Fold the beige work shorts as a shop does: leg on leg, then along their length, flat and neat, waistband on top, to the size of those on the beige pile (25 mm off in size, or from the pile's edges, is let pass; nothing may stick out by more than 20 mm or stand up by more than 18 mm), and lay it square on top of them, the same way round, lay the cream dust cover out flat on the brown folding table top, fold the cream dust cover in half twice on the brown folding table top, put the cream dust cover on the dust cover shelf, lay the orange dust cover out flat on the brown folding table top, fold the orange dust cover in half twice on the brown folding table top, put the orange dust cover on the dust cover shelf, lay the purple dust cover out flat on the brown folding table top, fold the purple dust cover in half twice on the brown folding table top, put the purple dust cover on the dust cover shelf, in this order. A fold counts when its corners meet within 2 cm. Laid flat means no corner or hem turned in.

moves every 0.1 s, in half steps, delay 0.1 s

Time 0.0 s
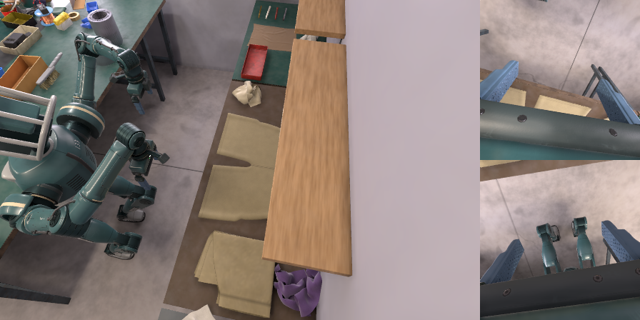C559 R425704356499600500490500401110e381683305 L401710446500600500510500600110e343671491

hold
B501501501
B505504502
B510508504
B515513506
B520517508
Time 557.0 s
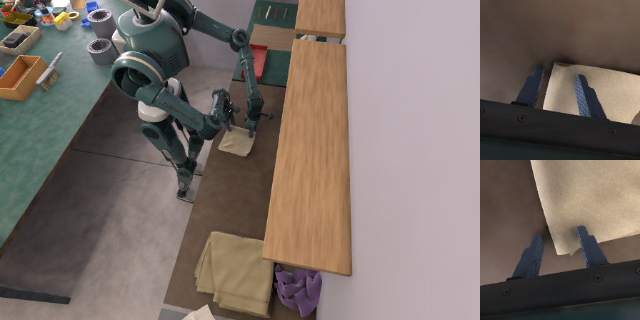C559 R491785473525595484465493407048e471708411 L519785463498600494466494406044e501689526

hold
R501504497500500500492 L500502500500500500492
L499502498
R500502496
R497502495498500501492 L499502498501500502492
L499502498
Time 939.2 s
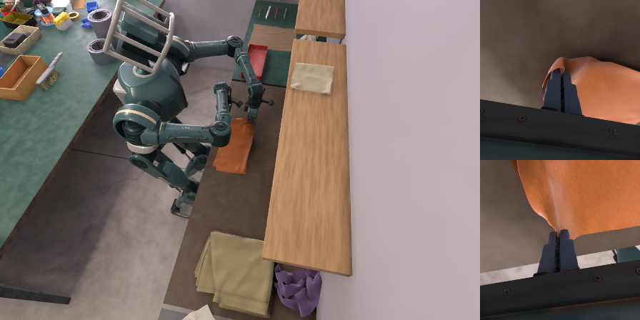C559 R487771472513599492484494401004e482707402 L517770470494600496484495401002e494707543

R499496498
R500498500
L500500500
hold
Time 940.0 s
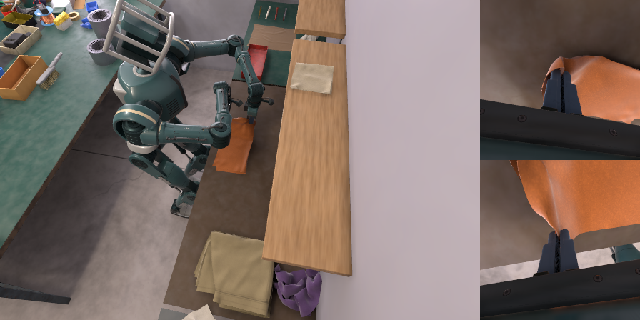C559 R487768470512599493484495401004e482706399 L517768468494600497484496401002e496706541

R495470471504500500500 L495472471
R494470466504500500500e500480456 L493470465504498500500
R493472465504500500500e498482457 L494474462506498499500
R493476465504500500500e496486454 L494478462506500499500
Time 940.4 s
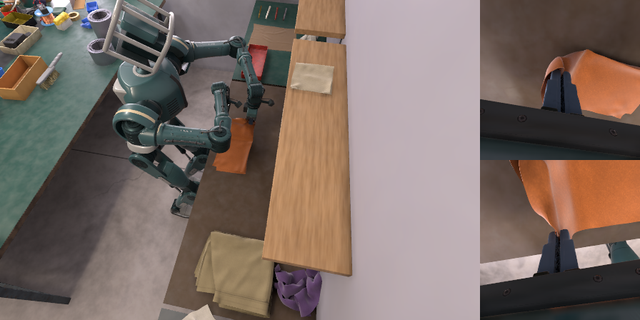C559 R486762463513599497484499401004e483702390 L516762461494600500485500401002e499704533

R492482463504500500500e494492453 L493482460504500500500
R492484463506498499500e492490449 L492484458506498499500
R493488460506498499500e489492449 L493488456506498499500
R495490459506500499500e486496448 L494490457506500499500
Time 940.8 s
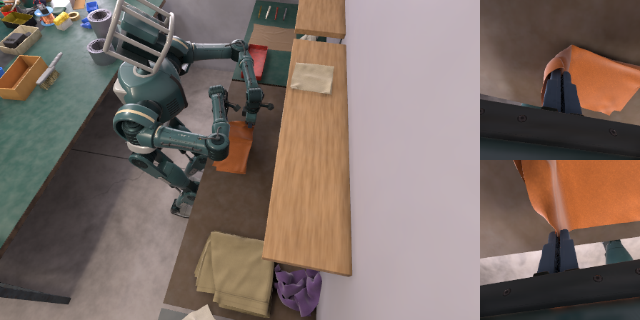C559 R484758454514599502485504401004e481700379 L514758451495600505486505401002e501702523

R493492460507500500500e482504446 L492492458505500497500
R492496463507500500500e482504448 L491494461505500497500
R495496468504500500500 L494496466506500499500
R498498476502500499500 L497498474
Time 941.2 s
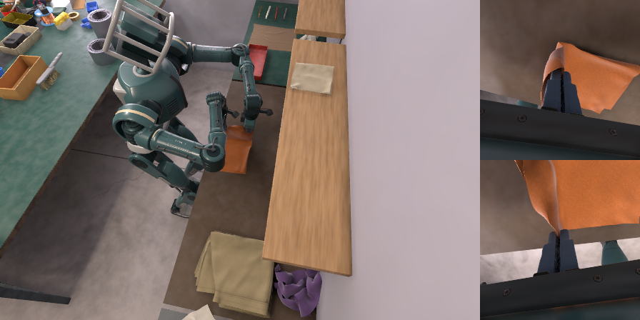C559 R483757447514599506485508401004e477700368 L513757443496599509486509401002e502700512

R497498483 L496500481
L497500490
R499500498
hold
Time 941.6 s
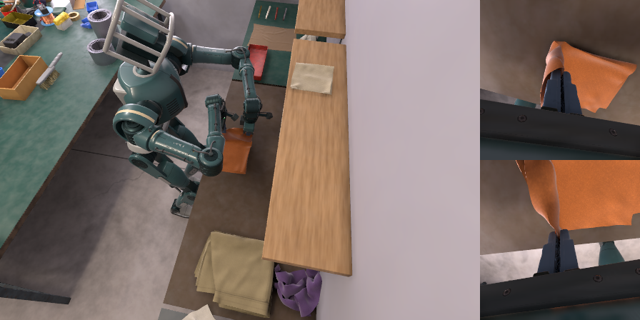C559 R483757445515599506485509401004e476700366 L512757441496599510486509401002e502700510

hold
R499500498502500499500
R500500500 L501500502
R500500504 L500500504 B500498500
R502500511 L502500511 B500495500
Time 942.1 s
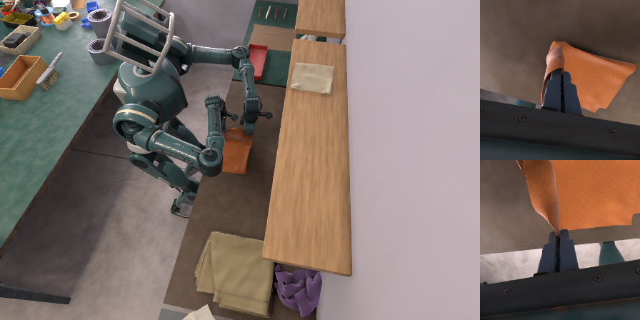C559 R483757445515599507485509402004e476700366 L512757441496599510486509401002e502700510

R502500515 L504500514 B500493500
R504500519 L504500519 B500490500
R506500522 L504500523 B500488500
R505500525 L505500525503500501500 B500487500
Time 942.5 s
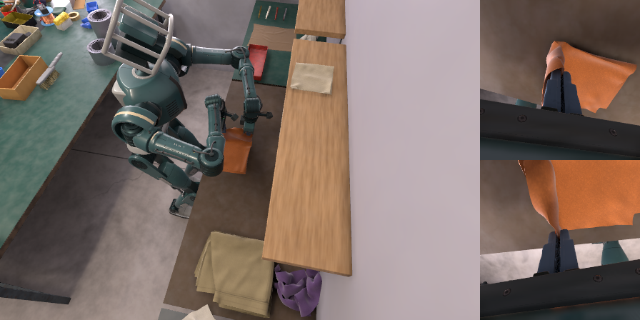C559 R483757445515599507485509402004e477701366 L512757441496599509486509401002e502701510

R504500528 L506500527 B500486500
R505500529 L505500529 B500485500
R505500529 L505500529 B500485500
R506500527 L506500527 B500486500
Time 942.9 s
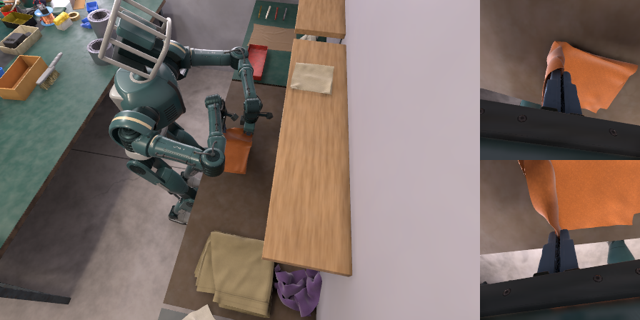C559 R483757445515599507485509402004e478701366 L512757441496599511486510401002e500701509

R505500525 L505500525e497492527 B500488500
R503500521 L505500520 B500490500
R503500517 L503500517 B500492500
R503498512 L503500512 B500494501
